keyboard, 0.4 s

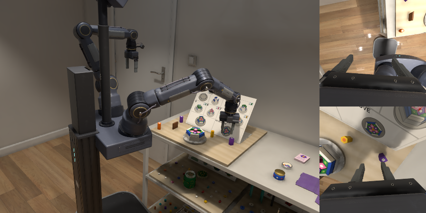R 437 671 1354, -1 100 1, 98 1 -18, 46. L -177 376 1662, 0 100 0, 56 0 -83, 110. Base. Camera 776, 1 36 93, 100 -4 0

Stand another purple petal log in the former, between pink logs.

R> d30 f8 s4 e14
